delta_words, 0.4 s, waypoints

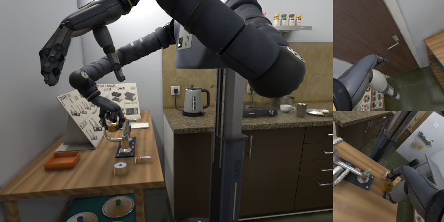R -226 240 783, 1 100 1, 100 -1 7, 29, tips 14 24 124, 24 68 126, 7 69 125, -10 43 56, -22 42 51. L -146 17 375, 0 100 0, 94 0 35, 96, tips 15 12 123, 21 -106 124, 4 -106 125, -13 -107 122, -28 -104 102. Base. Camera 392, 0 22 98, 100 1 0

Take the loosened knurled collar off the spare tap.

R left 10 down 40 near 40 cw 17 close 14t502522494i498487497m500491497r500500500l500500500 L right 1 up 1 B500500500
